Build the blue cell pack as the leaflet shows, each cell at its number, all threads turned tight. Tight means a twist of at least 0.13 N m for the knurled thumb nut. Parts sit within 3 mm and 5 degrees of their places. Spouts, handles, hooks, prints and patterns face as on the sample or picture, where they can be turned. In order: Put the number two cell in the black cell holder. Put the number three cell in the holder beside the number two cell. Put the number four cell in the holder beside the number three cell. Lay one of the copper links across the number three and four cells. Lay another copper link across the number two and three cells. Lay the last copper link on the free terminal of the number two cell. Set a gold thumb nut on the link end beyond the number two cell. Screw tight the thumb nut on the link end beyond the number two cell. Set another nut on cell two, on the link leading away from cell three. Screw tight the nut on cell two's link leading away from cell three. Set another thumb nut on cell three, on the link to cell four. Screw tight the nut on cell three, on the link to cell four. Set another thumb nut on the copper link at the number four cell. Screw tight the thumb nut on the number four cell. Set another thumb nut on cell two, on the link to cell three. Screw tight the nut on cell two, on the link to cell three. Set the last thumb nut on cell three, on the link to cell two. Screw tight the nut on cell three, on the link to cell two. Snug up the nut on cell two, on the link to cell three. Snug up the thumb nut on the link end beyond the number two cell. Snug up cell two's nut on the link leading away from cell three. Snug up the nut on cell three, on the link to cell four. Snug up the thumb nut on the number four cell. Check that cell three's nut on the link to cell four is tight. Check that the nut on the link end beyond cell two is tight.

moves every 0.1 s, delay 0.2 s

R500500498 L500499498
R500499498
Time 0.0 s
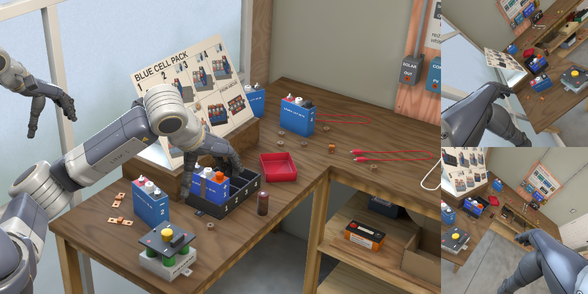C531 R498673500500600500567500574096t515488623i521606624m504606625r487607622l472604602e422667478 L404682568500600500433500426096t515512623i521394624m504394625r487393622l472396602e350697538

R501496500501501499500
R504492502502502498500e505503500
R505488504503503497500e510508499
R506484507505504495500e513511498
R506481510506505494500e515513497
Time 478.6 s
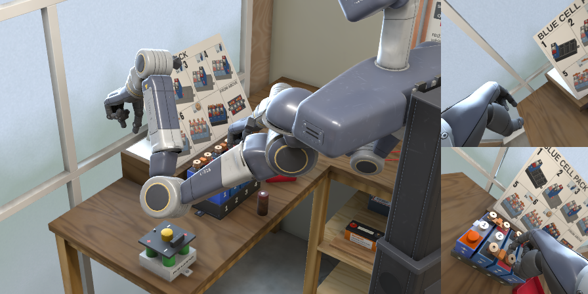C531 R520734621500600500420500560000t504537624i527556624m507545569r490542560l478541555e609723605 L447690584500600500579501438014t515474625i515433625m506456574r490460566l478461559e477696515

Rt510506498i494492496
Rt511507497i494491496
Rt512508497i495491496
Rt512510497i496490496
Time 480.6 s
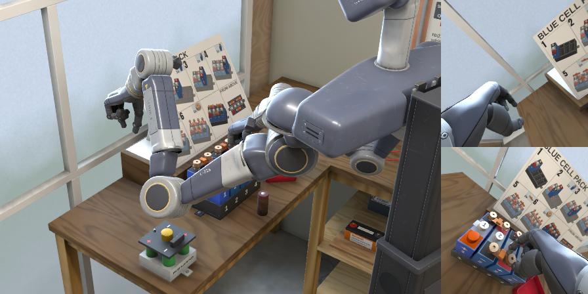C531 R520734621500600500420500560000t504537624i527556625m507545570r490542562l479541556e609723605 L448690584500600500579501438014t515474625i515433625m506456574r490460566l478461559e477696515

Rt511507498i494491496
Rt512508497
Rt512509497i495490496
Rt512511496i496489495
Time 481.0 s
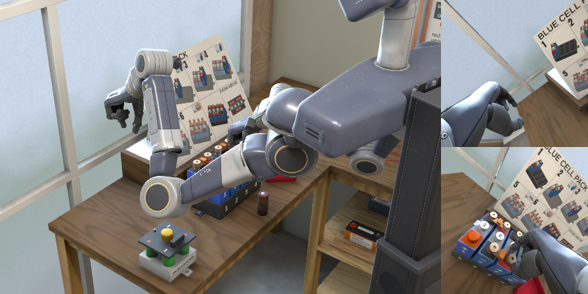C531 R520734621500600500420500560003t506534624i523558625m507545570r490542562l479541556e609723605 L447690584500600500579501438014t515474625i515433625m506456574r490460566l478461559e477696515

Ri496489495
Rt509513496
Rt504498500i498501500
Rt502495500i499504500
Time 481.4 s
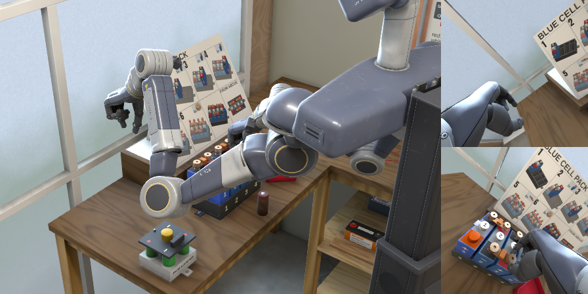C531 R520734621500600500420500560007t513532624i516561625m507545570r490542562l479541556e609724605 L447690584500600500579501438014t515474625i515433625m506456574r490460566l478461559e477696515

hold
Rt495497500i504502500
Rt490501500i510499500
Rt486505500i514495500
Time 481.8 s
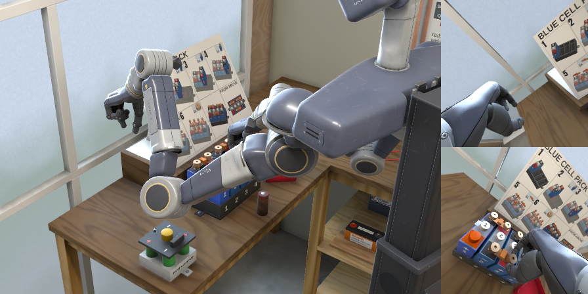C531 R520734620500600500420500560013t516527624i515565625m507545570r490542562l479541556e609724605 L447690584500600500579501438014t515474625i515433625m506456574r490460566l478461559e477696515

Rt488507500i512493500
Rt495508500i504492499
Rt504511499i496489497
Rt510512498i492485495
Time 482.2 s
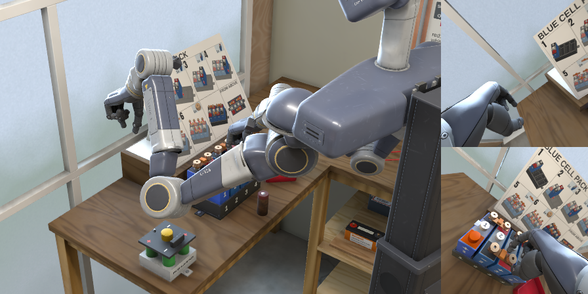C531 R520734621500600500420500560007t501532624i530561625m507545570r490542562l479541556e609723605 L447690584500600500579501438014t515474625i515433625m506456574r490460566l478461559e477696515

Rt512508499i493487496
Ri495491497
Rt510506499
Rt511507498i495491496
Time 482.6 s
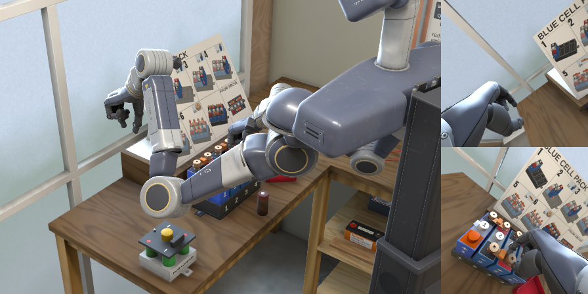C531 R520734621500600500420500560000t504537624i527556625m507545570r490542562l479541556e609723605 L448690584500600500579501438014t515474625i515433625m506456574r490460566l478461559e477696515

Rt512508497i495491495
Ri494491495
Rt512510496
Rt511511496i496489496
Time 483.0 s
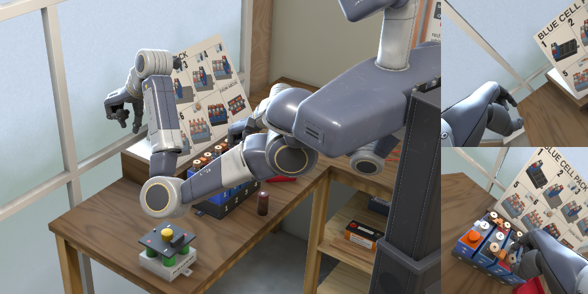C531 R520734621500600500420500560003t507534624i523559625m507545570r490542562l479541556e609723605 L447690584500600500579501438014t515474625i515433625m506456574r490460566l478461559e477696515

Rt510512496
Rt504499500i497500500
Rt503496500i499503500
Rt501495500i499504500
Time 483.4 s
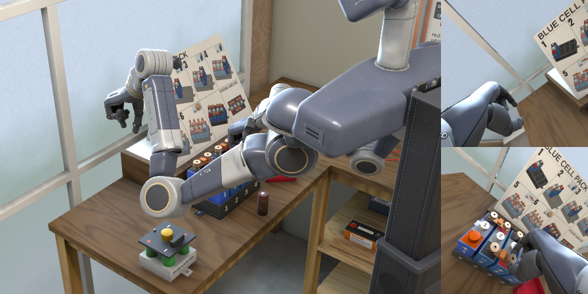C531 R520734621500600500420500560007t515532624i516561625m507545570r490542562l479541556e609724605 L447690584500600500579501438014t515474625i515433625m506456574r490460566l478461559e477696515

Rt498496500i502503500
Rt492499500i507500500
Rt487503500i512496500
Rt486507500i513493500
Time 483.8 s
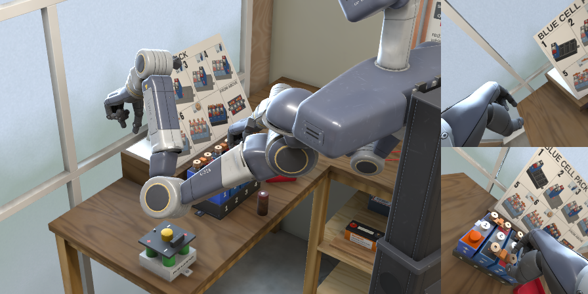C531 R520734620500600500420500560013t516527624i516565625m507545570r490542562l479541556e609724605 L447690584500600500579501438014t515474625i515433625m506456574r490460566l478461559e477696515

Rt492508500i507492499
Rt501510499i500491498
Rt509512498i494487496
Rt510512498i492485495
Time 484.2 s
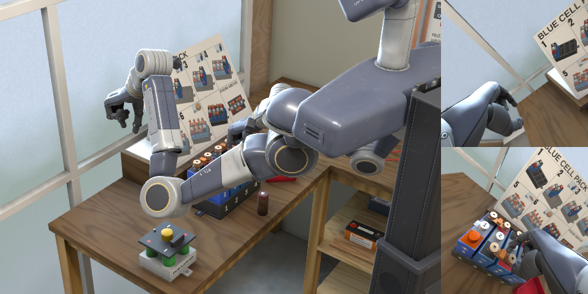C531 R520734621500600500420500560005t501533624i530560625m507545570r490542562l479541556e609723605 L447690584500600500579501438014t515474625i515433625m506456574r490460566l478461559e477696515

Rt510507499i494491497
Rt510506499
Rt511506498i495491496
Rt512507498i495491496
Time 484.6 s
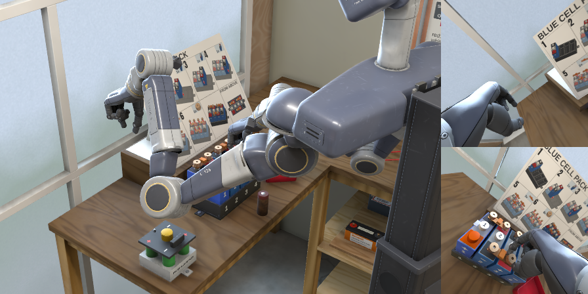C531 R520734621500600500420500560000t504537624i526557625m507545570r490542562l479541556e609723605 L448690584500600500579501438014t515474625i515433625m506456574r490460566l478461559e477696515

Rt512508497i495491495
Rt512509497i495490496
Rt512511496i496489495
Ri497488496
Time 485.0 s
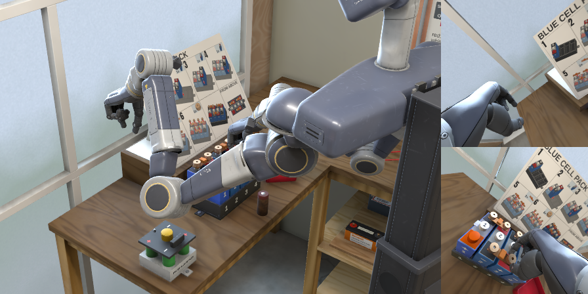C531 R520734621500600500420500560004t508533624i522560625m507545570r490542562l479541556e609723605 L447690584500600500579501438014t515474625i515433625m506456574r490460566l478461559e477696515

hold
Rt503498500i498502500
Rt502495500i499504500
Rt500495500i500504499
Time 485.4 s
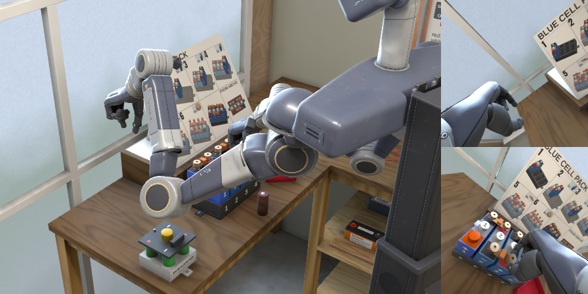C531 R520734621500600500420500560007t515532624i516561625m507545570r490542562l479541556e609724605 L447690584500600500579501438014t515474625i515433625m506456574r490460566l478461559e477696515

Rt494497500i505502499
Rt488501500i510498500
Rt485506500i513494500
Rt490508500i510492500
